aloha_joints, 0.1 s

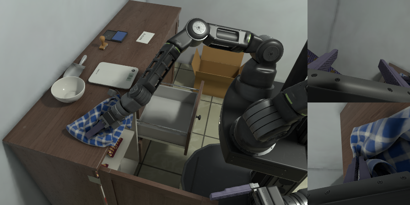R joints -14 77 36 73 56 -31 129, 660 283 489, 66 47 -59, 2 -79 -61, 6. L joints 37 -42 -76 145 68 60 39, 151 539 691, 89 45 -7, 46 -88 12, 110. Torso joints 494. Camera 251 766 1273, 20 -67 -72, -95 -30 1
[0.648, -0.740, -1.318, 2.530, 1.189, 1.050, 0.687, 1.00, -0.247, 1.351, 0.622, 1.272, 0.986, -0.545, 2.253, 0.05, 0.494]

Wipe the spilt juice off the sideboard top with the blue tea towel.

[0.651, -0.741, -1.316, 2.531, 1.188, 1.050, 0.688, 1.00, -0.186, 1.288, 0.643, 1.445, 0.868, -0.598, 2.380, 0.04, 0.494]
